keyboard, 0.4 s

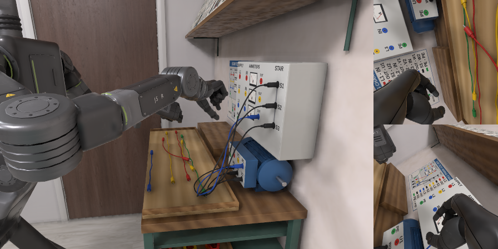R 92 158 696, 51 79 34, 21 -50 84, 15, tips 15 26 124, 15 68 125, 7 43 73, -9 39 64, -21 39 59. L -55 263 986, 19 53 82, -95 -11 29, 11, tips 15 -29 125, 15 -65 126, 6 -44 74, -10 -40 66, -21 -39 60. Base. Camera 418, 0 28 96, 100 1 0

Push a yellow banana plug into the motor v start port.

R> a69 f9 w26 i9 e6 j12 x1 thumb 0 1 0 ring 0 1 2 L> a32 f21 w89 k5 q9 j1
